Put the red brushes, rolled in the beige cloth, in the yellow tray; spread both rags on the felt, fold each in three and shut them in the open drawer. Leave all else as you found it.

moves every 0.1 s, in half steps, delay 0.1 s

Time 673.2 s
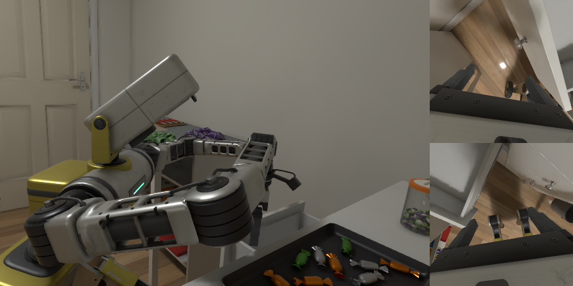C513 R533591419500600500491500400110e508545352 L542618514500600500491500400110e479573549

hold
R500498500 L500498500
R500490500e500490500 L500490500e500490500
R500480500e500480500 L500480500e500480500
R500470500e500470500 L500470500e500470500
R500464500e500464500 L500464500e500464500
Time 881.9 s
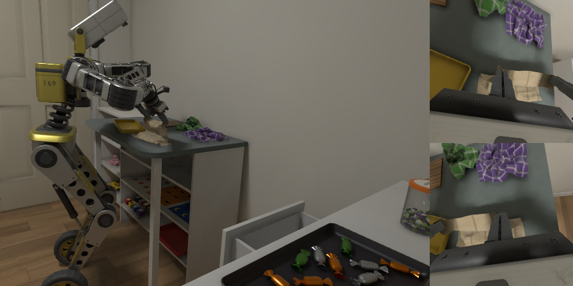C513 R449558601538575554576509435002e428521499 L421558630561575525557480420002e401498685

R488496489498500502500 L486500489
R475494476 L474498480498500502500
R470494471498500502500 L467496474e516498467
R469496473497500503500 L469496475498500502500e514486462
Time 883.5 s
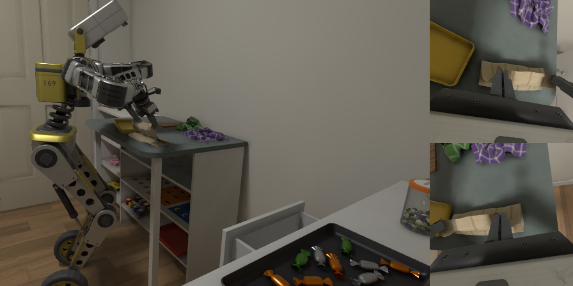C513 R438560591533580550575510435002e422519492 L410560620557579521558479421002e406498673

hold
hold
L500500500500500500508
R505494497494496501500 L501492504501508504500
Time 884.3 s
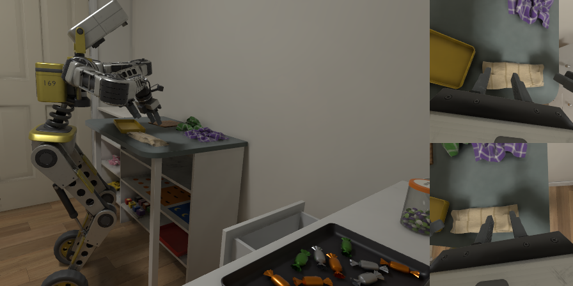C513 R440558590530583546579506438035e424516493 L410558622554582518553484417045e403495679

R519476490481484502505 L501476513506522520507
R519474490481484502500 L501474513506522520500
R517474489482484500500 L499474512506522520505
R512484490484482500500 L500484510506524518500
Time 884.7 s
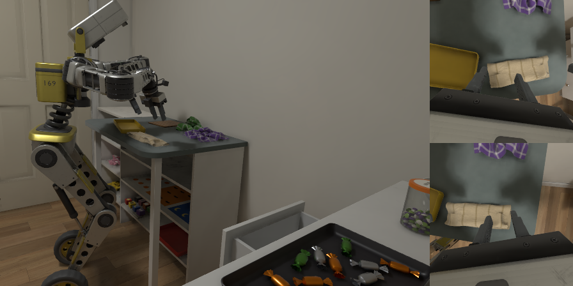C513 R444552588523590536586498449040e427512497 L410552624542590514538496408060e398491687

R510498490485478501500e508486510 L499498506505528513504
R508506492487474501500 L497506505504530511500
R506506491489474502500 L497508505502530511505
R504506491489474502500 L499506504502530511500
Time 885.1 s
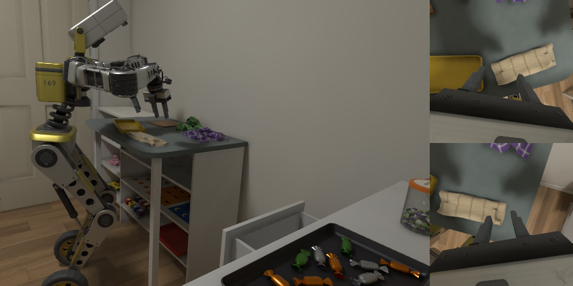C513 R447550586518594530593494464040e429510499 L410550626535593509519503402069e394491693

R506506491490474500500 L499506504504530511504
R506508491488474499500 L497506503504530511500
R506508491487474501500 L497506505504530511505
R506506491489474502500 L497506505502530511500
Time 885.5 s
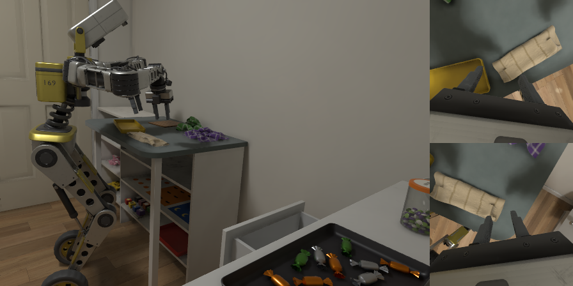C513 R448551584512596525598492484040e430510500 L410552627528596504496506400078e392493697

R506506489489474502503 L497506505502530511504
R506506489489474502500 L497506503504530511500
R506506491489474502500 L497506505504530511505
R506506489490474500500 L499506506504530511500
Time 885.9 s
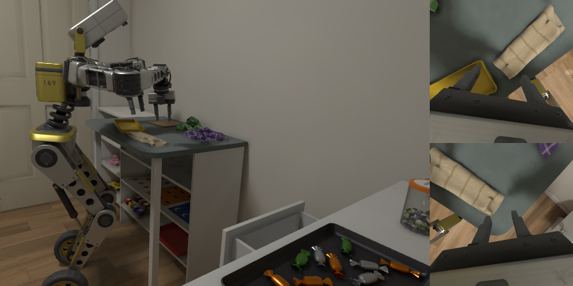C513 R449553582506598519600493504043e431510502 L409553628521598501474506404087e390494699

R506504489488474499500 L497506505501530513504
R506504489487474501500 L497506505501530513500
R508506492489474502500 L496506507504530511505
R508506492489474502500 L496506507504530511500e498498502
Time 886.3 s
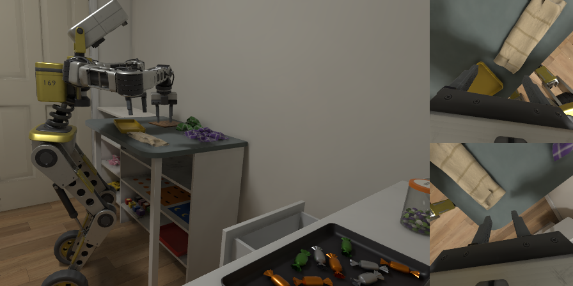C513 R451554580503599511597495524043e433510504 L408554629512599498452504412096e389496701

R506506489489474502500 L497506505504530511504
R506506489490474500500 L497504505504530511500
R508506490490474500500 L497504505502530511500
R506504493492482500500e505492507 L499504506501522506500
